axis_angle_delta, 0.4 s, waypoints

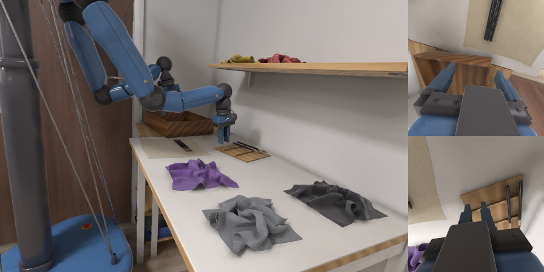R 628 -225 49, 15 2 -99, 99 3 15, 24. L 489 29 148, 25 -4 -97, -96 14 -26, 94. Base. Camera -46 -1047 336, 55 80 -25, 83 -54 8

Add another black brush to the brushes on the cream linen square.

right position: 9.4 -5.7 -0.3; rotation: -0.04 -0.70 0.71 7.7
